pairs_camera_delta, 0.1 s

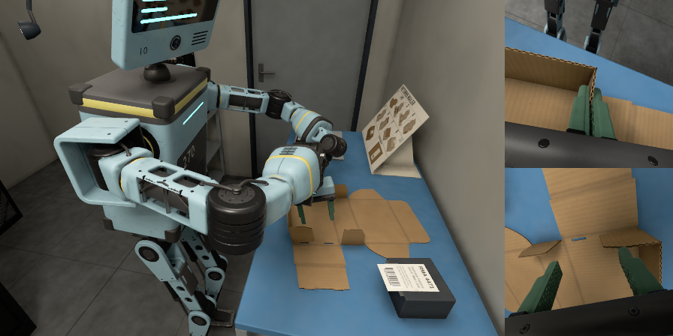R 187 142 812, 24 83 50, -97 18 18, 70. L 152 67 1038, -57 68 47, 6 -53 85, 2. Base. Camera 672, -4 -85 -53

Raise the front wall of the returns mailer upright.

R: position x=-1 y=+13 z=+9 rotation rx=+0.0 ry=-0.1 rz=+0.0 | L: position x=+9 y=+5 z=+3 rotation rx=+1.4 ry=-5.8 rz=+9.2 grip=-2 | base forward=+0 left=+0 turn_left=+0.0
